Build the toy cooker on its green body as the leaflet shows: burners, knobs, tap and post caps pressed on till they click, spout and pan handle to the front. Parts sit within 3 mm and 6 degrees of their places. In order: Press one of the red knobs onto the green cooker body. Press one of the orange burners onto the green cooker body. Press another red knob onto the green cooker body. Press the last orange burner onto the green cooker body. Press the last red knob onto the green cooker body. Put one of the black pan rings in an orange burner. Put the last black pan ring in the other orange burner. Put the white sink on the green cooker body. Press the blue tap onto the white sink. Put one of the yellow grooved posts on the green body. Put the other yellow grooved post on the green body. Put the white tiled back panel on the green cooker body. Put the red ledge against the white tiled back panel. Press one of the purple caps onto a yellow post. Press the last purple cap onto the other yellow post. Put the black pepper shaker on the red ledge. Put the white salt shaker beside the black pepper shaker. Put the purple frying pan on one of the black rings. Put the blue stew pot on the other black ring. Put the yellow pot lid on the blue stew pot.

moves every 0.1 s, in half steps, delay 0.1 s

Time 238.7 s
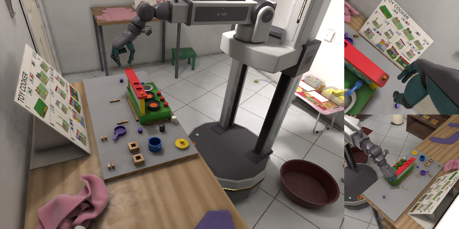C538 R447619496500600501409500459029t515525621i524568623m506569623r491531578l482532570e496569515

R463572584m500502500r500499500
R471588566500498500500r500499500
R480588544
R488576522r500500499
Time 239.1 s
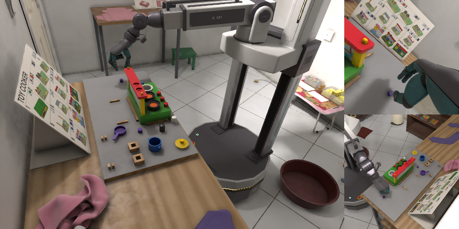C538 R439636512500600500409500458031t515524622i524570623m506570623r491531579l482532571e488581530

R496550508
R500522500
hold
hold
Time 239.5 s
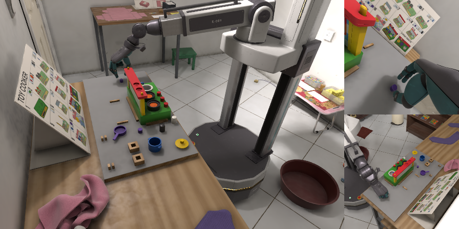C538 R439644514500600500409500458031t515524622i524570623m506570623r491531578l482532571e487590533

hold
R498500500
R498502500
R498516500
R498530498t500501500i500498500m500499500
R498532498t500505500i500495500m500495500
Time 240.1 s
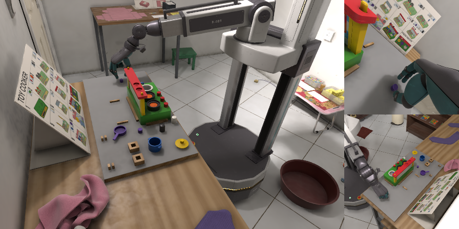C538 R439646514500600500409500458031t515524622i524570623m506570623r491531578l482532571e487591533

R500526500i500495500
R500516500t500504500i500494500m500495500
Rt500504500i500494499m500495500
Ri500495499m500495500
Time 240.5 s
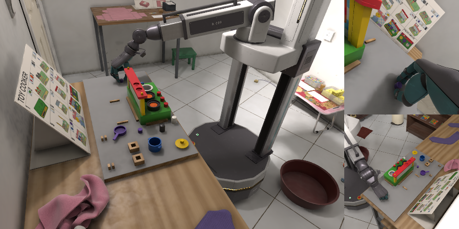C538 R439651514500600500409500458020t515529622i524564623m506565623r491531578l482532571e486596533

Rt500504500i500496499m500495500
Rt500504500i500499500m500495500
Rt500499500m500495500
Rt500504499i499502500m500498499
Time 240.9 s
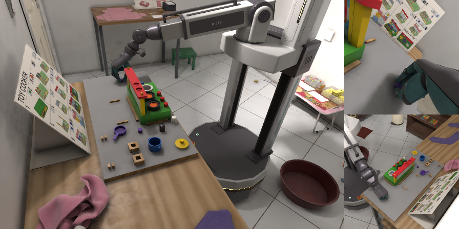C538 R439651514500600500409500458013t515532622i524560622m506559623r491531578l482532571e486596533

Rt501511496i499499499m500496497r500499496l501500498
Rl502499496
Rt500508498i500498500r500499496
Rt500508498i499496500m499494498r500499496l502499496
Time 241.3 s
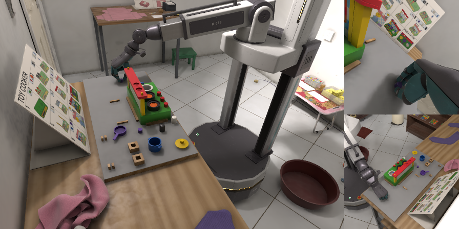C538 R439651514500600500409500458011t516534621i523562622m507560623r492530576l483531568e486596533

Rt500509497i499495499m499493497r500499496l501499496
Rr500499496l501499496
R500500498t500511496i500494499m500492497r500499496l501499496
Rt500512496r500499496l501500497
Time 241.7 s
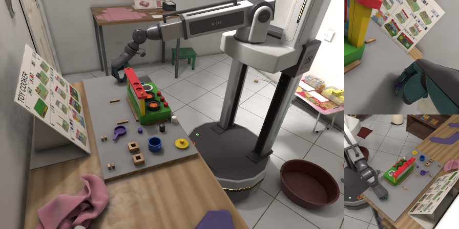C538 R439651514500600500409500458011t515534622i523561622m506559622r492529572l483530562e486596533

Rr500499496
Rt501513496i499495499r500499496l500501498
Rt501513495r500499496
R500484496t501514495m499492497r500500496l500501499
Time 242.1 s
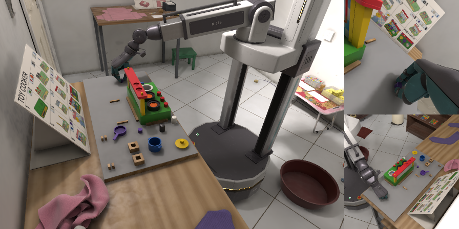C538 R439651514500600500409500458010t515534622i524560622m506559623r492528568l483530559e487596532

R502454492i499495499l500501499
R508422478500498500500m500491497
R520400456500496500500t501515494i499494498m500491496r500501498
R531394436500494500500t502517493i499493498m500490495r500501498
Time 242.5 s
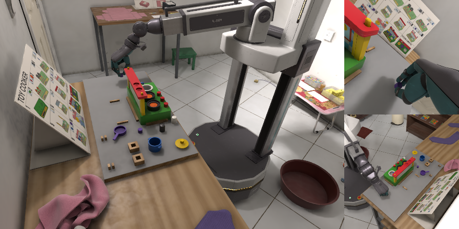C538 R440639511500600500410500457010t515534622i524560622m506559623r492528565l483531557e488588531

R537396424500492498500
R539402418500492498500i498493498
R541408412498492500500t501516494i498492498m499491496l501500500
R537436418498492500500
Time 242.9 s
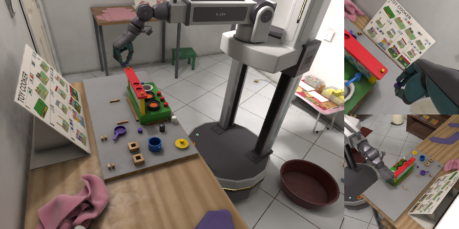C538 R449617495500600501412500452009t516535621i524561622m506558622r492529564l483531557e494570520

R529478434
R518506458500496498500
hold
R500504496
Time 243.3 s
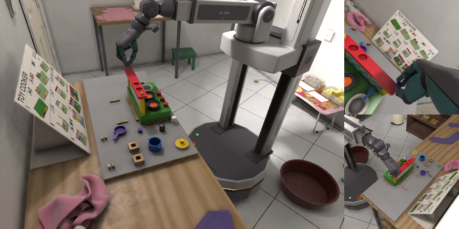C538 R455613483500600501414500449009t515535621i524561623m505558622r492529564l483531556e500564510

hold
hold
R498504502498500500500
R496508504
R496510502
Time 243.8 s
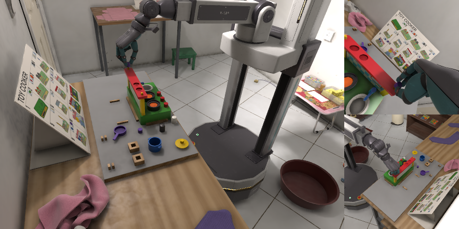C538 R455613483500600500414500449009t515535621i524561623m505558622r492529564l483531556e500565510

R498512500
R498512500
R498512500i498491497
hold
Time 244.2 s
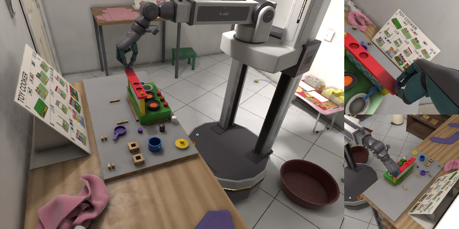C538 R454616484500600500414500449009t515535621i524561623m505558622r492529564l483531556e499567510

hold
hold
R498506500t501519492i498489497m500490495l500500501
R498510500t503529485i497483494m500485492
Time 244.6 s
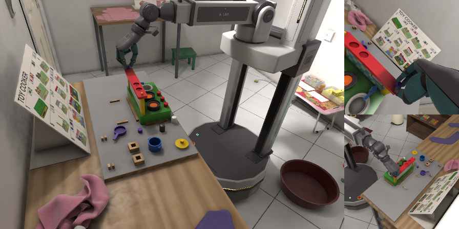C538 R454616484500600500414500449009t515535621i524560622m505558622r492529564l483531556e499567510

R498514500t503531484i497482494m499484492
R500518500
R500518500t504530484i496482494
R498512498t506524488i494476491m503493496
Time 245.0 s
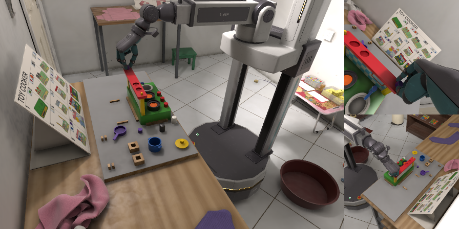C538 R454618484499600499414499449000t513541619i525562623m502550619r492529564l483531557e500569511

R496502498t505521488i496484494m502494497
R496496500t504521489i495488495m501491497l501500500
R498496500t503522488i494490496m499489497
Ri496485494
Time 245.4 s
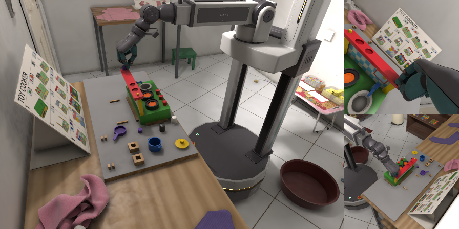C538 R454617484499600500414499449000t516550616i524554621m506546617r492529564l483531557e500569510

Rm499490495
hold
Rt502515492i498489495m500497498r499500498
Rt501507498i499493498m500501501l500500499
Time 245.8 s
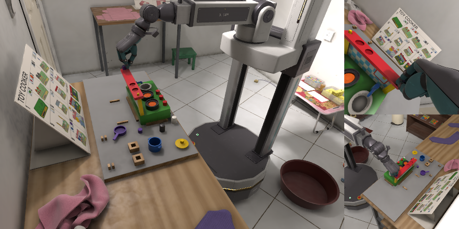C538 R454617484500600500414500449000t516551617i523554621m505542618r492529564l483531556e500568510

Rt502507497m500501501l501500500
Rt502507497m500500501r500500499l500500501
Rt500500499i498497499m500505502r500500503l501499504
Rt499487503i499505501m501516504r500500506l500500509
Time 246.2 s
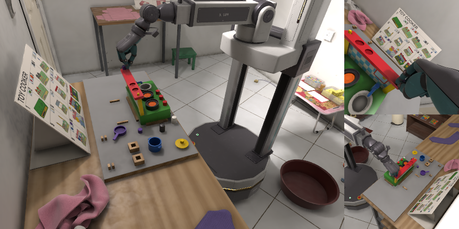C538 R454617484500600500414500449000t516551618i525554621m505542618r492529563l483531556e500568511

Rt499480504i500510502m501521504r499502511l500501512
Rt499480504r499502509l500501507
Ri500506500m501519503r499502506
Rm501514502r500501503l500501502
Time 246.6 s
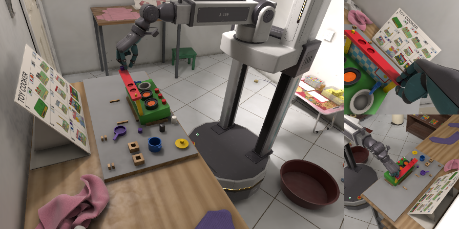C538 R454617484500600500414499449011t516534621i524563623m506559621r492530575l482531566e500568511

Rm501511502l500501504
Rm501506501
Rm501503501
R498500498m501501501
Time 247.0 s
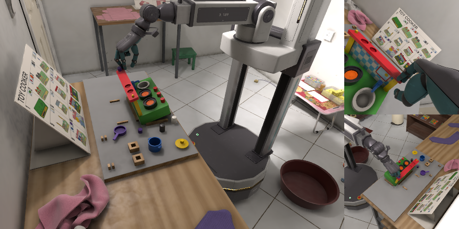C538 R454617484500600500414499449024t515529622i524565623m506571623r491531578l482532569e500568511

R498496496m501499500
R498494496t500501500i500496499m500499500
R498494496t500504501i500493499m499495500
R498498498t500504500m499494500
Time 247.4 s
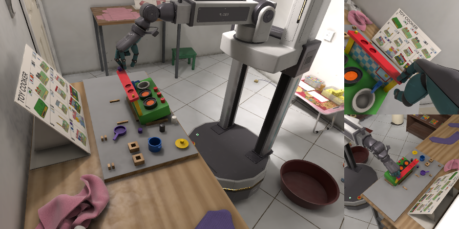C538 R454616484500600500414500449022t515529622i524564623m507569623r491531578l482532570e500568510

Rt500504500i500498500m500494500
Rt500505500i500497500m500495500
Ri500495499m500496500
Rt500504500i500495499m500496501
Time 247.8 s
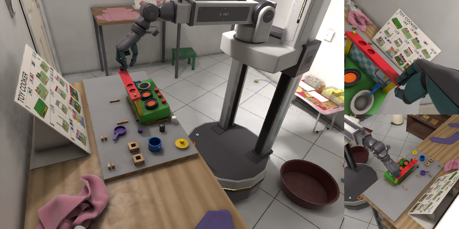C538 R454616483500600500414500449010t515534622i524559622m506560622r491531578l482532570e500567510

Rt499505500i500495499m500497501
Rt499505500m500497501
Rt500505500m500497501
Rt501504498i499498499m500499499
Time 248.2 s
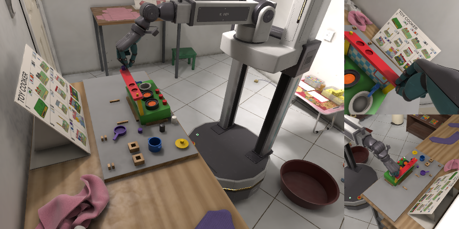C538 R454616483500600500414500449000t515540622i524552620m506553622r491531578l482532570e500567510

Rt502513494i498494498m500495497r500499497l501500499
Rt503523488i497490495m499490494r500499496l501499496
Rt501513495i498494498m500495498r500499496l502499496
Rt500503499i499499500m500500501r500499496l502499496
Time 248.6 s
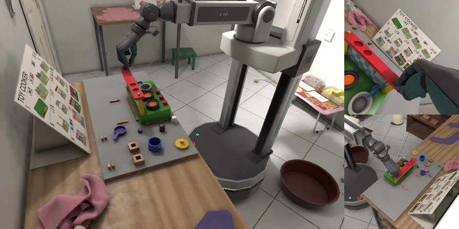C538 R454616483500600500414500449000t515544621i524550620m506550621r492531576l483532568e500567510

Rm501501501r500499496l501499496
R498504500t500503499i500499500m500501500r500499496l500500497
R498508500t500503499r500499496
R498514498r500500497l500501500
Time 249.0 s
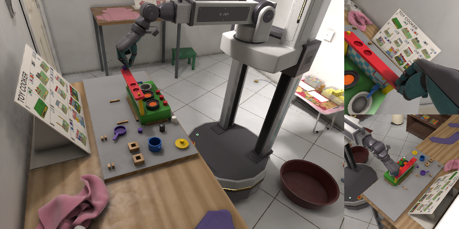C538 R454616484500600500414500449000t515542622i524551620m506550622r492529572l483530562e500568510

R498520498l500501501
R498520498m500501501
Rl500500502
R498510496r500500499
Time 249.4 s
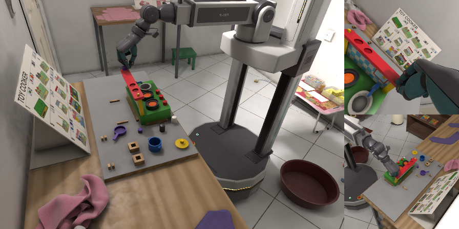C538 R454618484499600499414499449000t515542622i524550620m506548620r492530570l483531562e500569510

R500500498
R500496498
Rt501504498
R498500498
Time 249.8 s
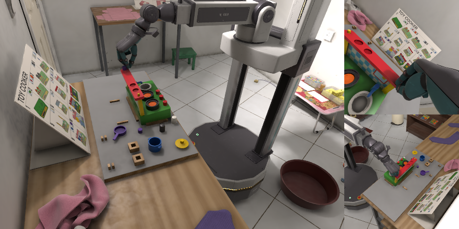C538 R454617484499600500414499449000t515542622i524551620m506550621r492530570l482531563e500568510

hold
hold
Rt500503499
Rt500499500i500502501m500505501r500500501l501501502
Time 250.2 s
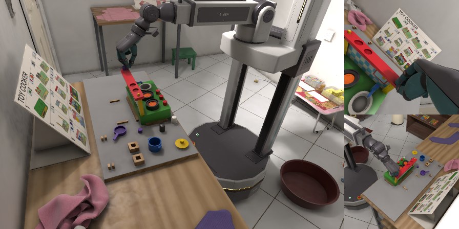C538 R454617483500600500414499449000t515542621i524551620m506550622r492530570l482531563e500568510

Rt500492500i500509502m500512501r500501503l500501506
Rt500488501i501513503m500515502r499500505
Rt500489500i500511502m500514501r499500504l500501506
Rt500494500m501511501r499501503l500501502
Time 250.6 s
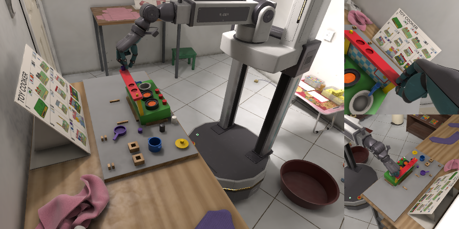C538 R454617483500600500414500449008t515535622i524559622m506558622r492530574l482531567e500568510

Ri499503500m501508501r500501502l500501502
Rl500501502
Rm501504501
R498496498
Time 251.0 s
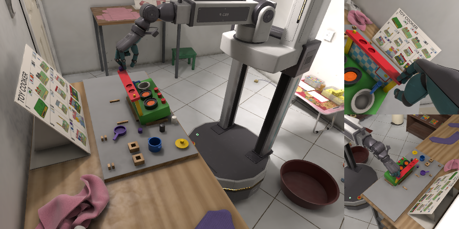C538 R454617484500600500414499449022t515530622i524566623m506567622r491531578l482532570e500568510

R498494498t500502500i500496499m501501500
R498494498t500504500i500493498m500496500
Rt500504500i500494499
Rt500504500i500499500m500496500
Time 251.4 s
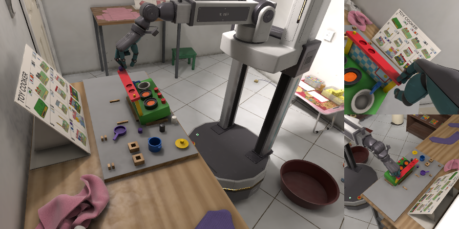C538 R454616483500600500414500449018t515531622i524561622m506566622r491531578l482532570e499567510

Rt500504500m500497500
Ri500499500m500497501
Rt500503500i500496499m500498501
Rt500504500i500496499m500497501
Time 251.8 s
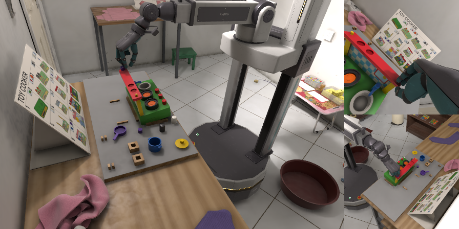C538 R454616483500600500414500449009t515536622i524560622m506559622r491531578l482532570e499567510

Ri500497499m500497501
Rt499504500i500498499m500497500
Rt499504500m500496500
Rt500504500i500505501
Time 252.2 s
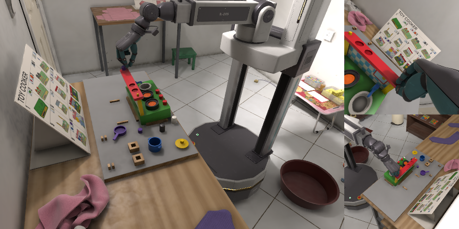C538 R454616483500600500414500449000t515540622i523554621m506554622r491531578l482532570e499567510

Rt500503500i500506502
hold
Rm500499500
Ri500499500
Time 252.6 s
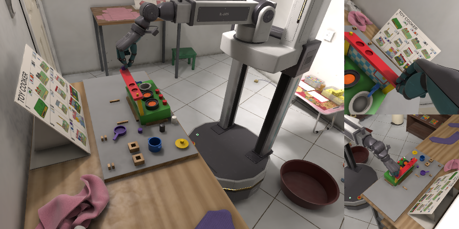C538 R454616483500600500414500449000t515542622i523558622m506552623r491531578l482532570e499567510

Ri500497499
Ri500496499
hold
Ri500502501
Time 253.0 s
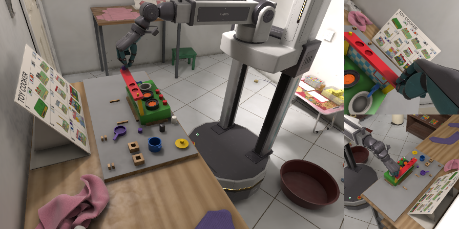C538 R454616483500600500414500449000t515542622i523555621m506552623r491531578l482532570e499567510

R498504500i501500500
R498508500i501497499
R498514500t501505498i500499500m500498499r500500498l501500499
R498522500t501506498i499500500m500497499r500499496l501499497
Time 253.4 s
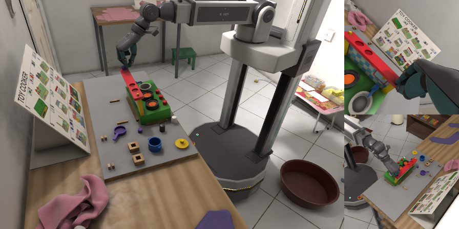C538 R454616483500600500414500449000t515542622i524554621m506551623r491531578l482532570e499567510

R500522498i499500500r500499496l501499496
R500520498r500499496l501499496
R498508498t500506498r500499496l501500497
R498496498r500499496l501500498
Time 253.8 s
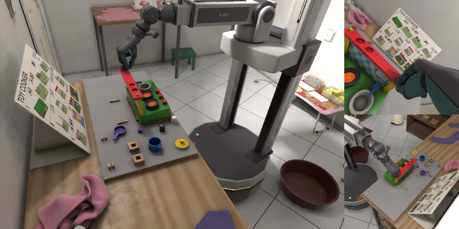C538 R454618484499600499414499449000t516542623i523553621m506548621r492530575l482531566e500569510

R498490498
R498492498r500500497
Rl501500500
hold
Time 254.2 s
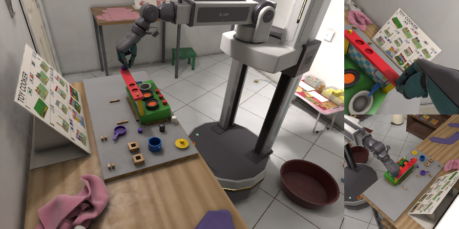C538 R454617483500600500414499449000t516543622i523554621m506550623r492530571l483531564e500568510

hold
hold
Rt500501499i500502501m500502500r500500501l500500502
Rt499493499i500507501m500509500r500501503l500500504
Rt499487500i501511502m500515501l500500505
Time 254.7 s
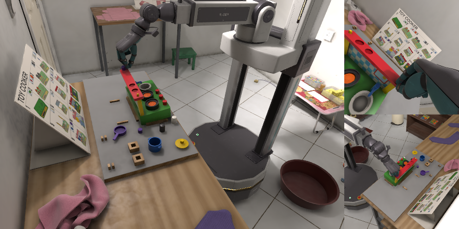C538 R454617483500600500414500449000t516543622i523555621m506551623r492530572l482531564e500568510

Ri500510501m500514500r499501503l500500504
Rt500492500m500511500r499501503l500501502
Ri500502500m500508500l500501502
Rr500500502l500501502
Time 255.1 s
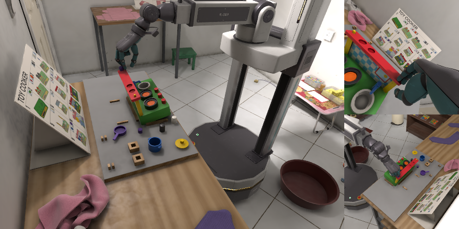C538 R454617483500600500414500449020t515530622i523565623m506565622r491531576l482531568e500568510

R498500498r500500501l500501502
R498496498m501503501
R498492498t500501500i500499500m501503501
R498494500t500504501i500495500m500498501
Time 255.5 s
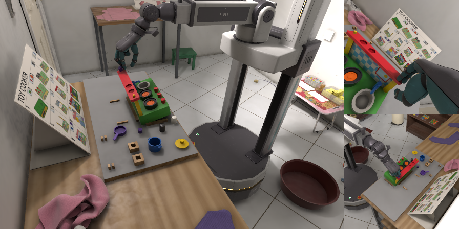C538 R454616483500600500414500449022t515530622i524566623m506568622r491531578l481532570e500568510

Rt500504500m500496500
Rt500505500i500495499m500496500
Rt500505500i500496500m500496501
Rm500497501
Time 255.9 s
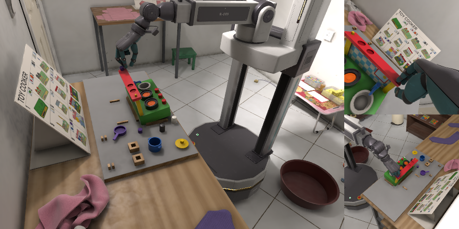C538 R454616483500600500414500449012t515534622i524560622m506562622r491531578l481532570e500567510

Rt500504500i500499500m500497501
Rt500504500i500497500m500496501
Rt500505500i500496499m500496501
Rt500505500i500496499m500495500
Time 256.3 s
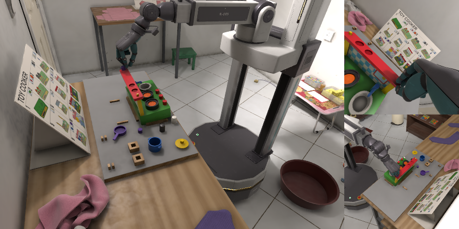C538 R454616483500600500414500449002t515539622i524556622m506556623r491531578l481532570e500567510

Rt500502499i500499500m500499500
Rt501511495i499495498m500495497r500499498l501500499
Rt503521490i498490497m499490495r500499496l502499496
Rt503524488i497489496m499488494r500499496
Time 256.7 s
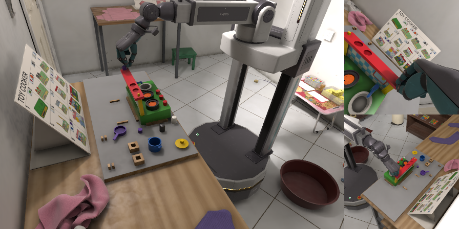C538 R454616483500600500414500449000t515544621i524552620m506552622r491531577l482532569e500567510

Rt502514494i498494498m500494498r500499496l502500496
Rt501504498i499498499m501499500r500499496l502500496
Rt500501499i501500500m501501500r500499496l501500496
R498506500r500499496l501499496
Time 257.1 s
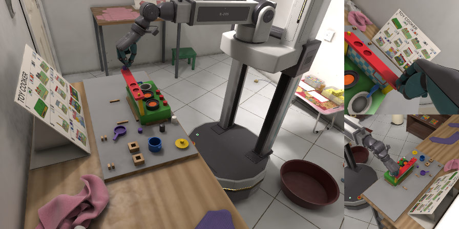C538 R454616483500600500414500449000t515544621i523552620m506551622r491530573l484531563e500567510

R498512498r500499496l500500499
R498520498r500500497l500500501
R498524498m499501501
R500520500t500503499r500501499l500500502
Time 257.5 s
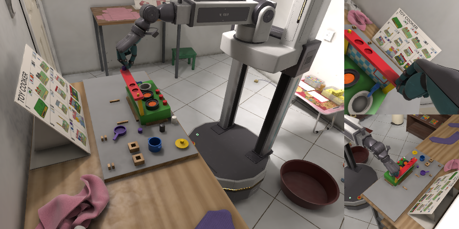C538 R454617484499600500414499449000t515543621i524552620m506549621r492529570l483531561e500568510

R500514498t500503499
R498496496
R498488496r500500499
R498490498l501501502
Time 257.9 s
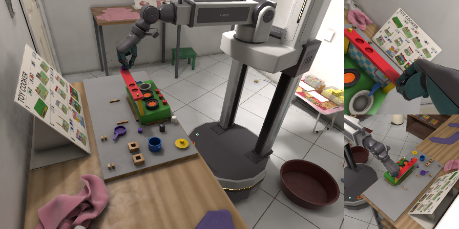C538 R454617483499600500414499449000t515543621i524552620m505550622r492530570l483531562e500569510

Ri499499500
R498500500
Rr500500499
Rm501500500
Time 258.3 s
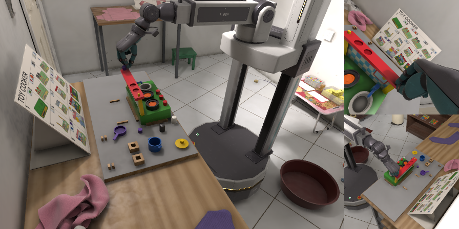C538 R454617483500600500414500449000t515543621i524552620m505551622r492530571l483531563e500568510

hold
hold
hold
hold
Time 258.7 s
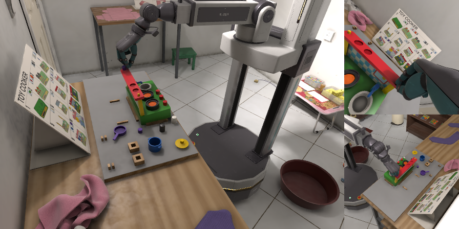C538 R454616483500600500414500449000t515543621i524552620m506551622r492530571l483531563e500568510

hold
R500500500
hold
R502500502
R504502502
R506502502
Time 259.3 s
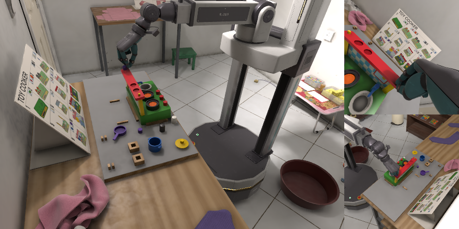C538 R455616484500600500414500449000t515543621i524552620m506551622r492530571l483531563e500568510

R504500502
R504500502
R504502502
R504502502
